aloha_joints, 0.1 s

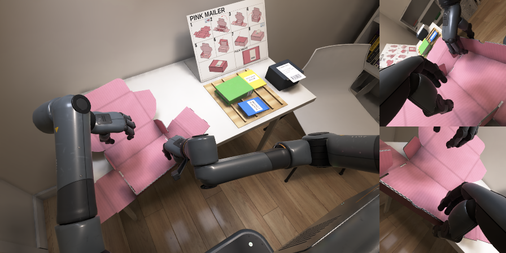R joints 34 13 -66 100 3 -82 65, 488 110 836, 0 1 -100, 98 22 0, 33, tips 17 21 123, 26 70 125, 6 72 124, -13 40 67. L joints 32 40 -10 90 79 -91 -72, 604 248 925, 20 -1 -98, 6 100 0, 38, tips 17 -20 123, 26 -74 124, 6 -74 125, -15 -75 121. Torso joints 661. Base. Camera 167 225 1501, 52 -28 -81, -48 -88 0
[0.551, 0.699, -0.172, 1.569, 1.382, -1.592, -1.253, 0.40, 0.017, -0.020, 0.123, 0.026, -0.074, 0.124, 0.006, -0.074, 0.125, -0.015, -0.075, 0.121, 0.593, 0.231, -1.146, 1.743, 0.051, -1.424, 1.143, 0.34, 0.017, 0.021, 0.123, 0.026, 0.070, 0.125, 0.006, 0.072, 0.124, -0.013, 0.040, 0.067, 0.661, 0.000, 0.000, 0.000]

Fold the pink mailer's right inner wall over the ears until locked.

[0.552, 0.699, -0.172, 1.569, 1.382, -1.592, -1.253, 0.40, 0.017, -0.020, 0.123, 0.026, -0.074, 0.124, 0.006, -0.074, 0.125, -0.015, -0.075, 0.120, 0.593, 0.231, -1.146, 1.743, 0.051, -1.424, 1.143, 0.27, 0.017, 0.025, 0.123, 0.026, 0.065, 0.125, 0.006, 0.068, 0.124, -0.013, 0.040, 0.067, 0.661, 0.000, 0.000, 0.000]
